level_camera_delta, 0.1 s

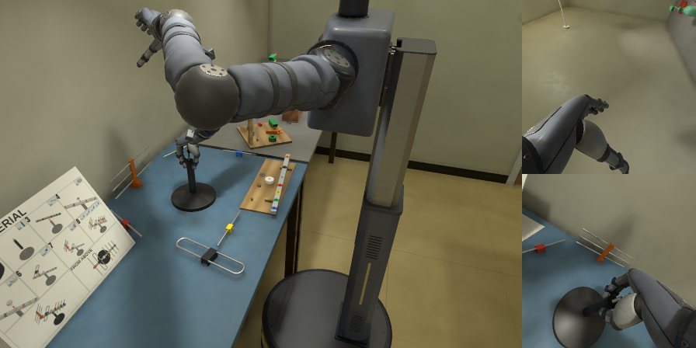R -237 651 1050, -1 100 0, -88 -1 48, 16, tips 15 30 124, 24 60 125, 6 62 125, -11 43 55, -22 42 51. L -299 247 977, -71 61 35, -2 48 -88, 96, tips 15 12 123, 21 -106 124, 4 -106 125, -13 -107 122, -28 -104 102. Camera 792, 0 55 84, 100 0 0

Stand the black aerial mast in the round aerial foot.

R501501500501554499485t500504499i500498499m500498499r500499500l500500500 L500500500i500500500m500500500
